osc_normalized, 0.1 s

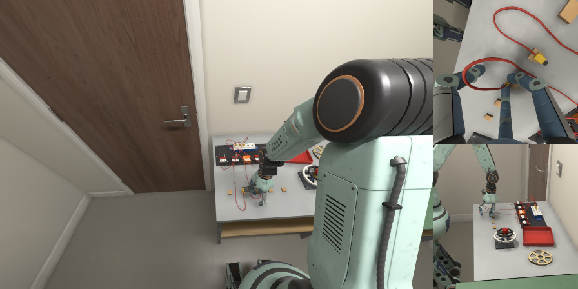R 332 -8 25, -10 0 -100, 100 -1 -10, 33, tips 0 -48 147, 11 5 146, -11 6 146. Base. Camera 51 205 688, 67 -4 -74, -6 -100 0

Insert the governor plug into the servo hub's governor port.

[0.006, 0.000, 0.000, -0.009, -0.027, -0.001, 0.75, 0.000, 0.000, 0.000, 0.000, 0.000, 0.000, 0.000, 0.000, 0.000, 0.000, 0.000, 0.000]
